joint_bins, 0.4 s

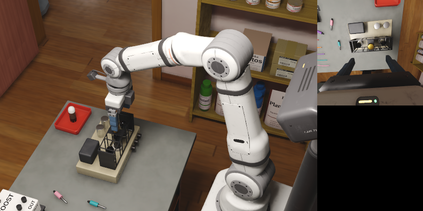R joints 8 11 113 1 56 -14, 501 -58 1063, 0 1 -100, 10 -99 -1, 94. Torso joints 507. Base. Camera -14 794 2162, 28 -62 -73, -91 -41 0

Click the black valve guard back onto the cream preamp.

128 113 138 128 133 128 255 128 128 128 128
